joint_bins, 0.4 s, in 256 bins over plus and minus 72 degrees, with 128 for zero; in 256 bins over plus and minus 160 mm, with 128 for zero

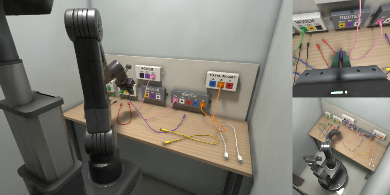R joints -32 9 116 -41 30 63, 481 120 176, 60 -1 -80, 0 -100 1, 10. Torso joints 371. Base. Camera -345 -433 555, 81 43 -39, 46 -89 -2

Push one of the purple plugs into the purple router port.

145 142 127 121 110 125 0 128 128 128 128
